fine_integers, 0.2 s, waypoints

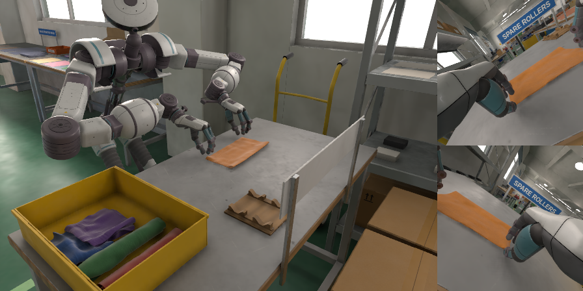R 636 -50 889, 38 3 -92, 92 7 38, 21, tips 21 37 154, 30 79 155, 6 79 154. L 628 213 889, 38 -2 -93, -92 6 -38, 20, tips 21 -38 153, 30 -78 155, 6 -78 154. Base. Camera 1429 -954 1465, -57 71 -42, 78 63 1
63586,-5020,88938,19274,20890,4131,2069,2131,3747,15359,2967,7851,15464,565,7861,15422,62775,21273,88890,-19527,20711,-4021,2013,2111,-3765,15306,3000,-7787,15476,570,-7850,15441,0,0,0

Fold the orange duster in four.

62711,-5112,90557,19537,22143,2806,2077,2128,3758,15359,2971,7866,15446,568,7858,15426,62119,21256,90613,-19679,22021,-2762,2036,2162,-3770,15308,2975,-7809,15440,573,-7847,15445,-8,1,0
